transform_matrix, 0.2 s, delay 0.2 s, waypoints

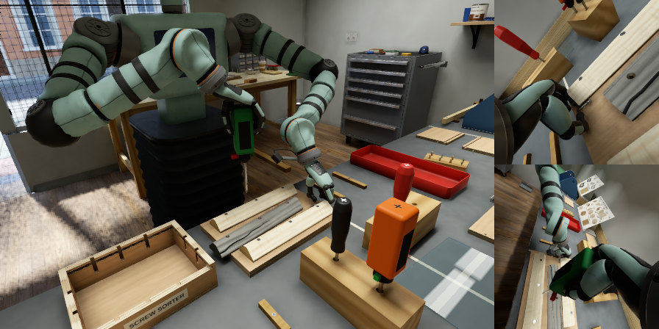R 417 -42 1045, -8 6 -100, 56 83 1, 37, tips 10 16 104, 17 64 105, 3 67 105. L 505 130 817, -1 0 -100, -100 -4 1, 6, tips 15 -26 91, 15 -53 91, 5 -37 62. Base. Camera 933 -387 1251, -75 51 -43, 58 81 -5
right matrix: -0.825 0.559 -0.075 0.417 0.556 0.829 0.061 -0.042 0.096 0.008 -0.995 1.045; gripper: 0.037; thumb: 0.010 0.016 0.104; index: 0.017 0.064 0.105; middle: 0.003 0.067 0.105
left matrix: 0.040 -0.999 -0.005 0.505 -0.999 -0.040 -0.002 0.130 0.002 0.005 -1.000 0.817; gripper: 0.006; thumb: 0.015 -0.026 0.091; index: 0.015 -0.053 0.091; middle: 0.005 -0.037 0.062
base: 0.000 0.000 0.000

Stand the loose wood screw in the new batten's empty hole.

right matrix: -0.825 0.559 -0.075 0.418 0.556 0.829 0.061 -0.043 0.096 0.008 -0.995 1.046; gripper: 0.022; thumb: 0.011 0.040 0.097; index: 0.017 0.047 0.101; middle: 0.004 0.058 0.103
left matrix: 0.027 -1.000 -0.008 0.505 -1.000 -0.027 -0.007 0.130 0.007 0.008 -1.000 0.818; gripper: 0.002; thumb: 0.014 -0.031 0.091; index: 0.016 -0.047 0.092
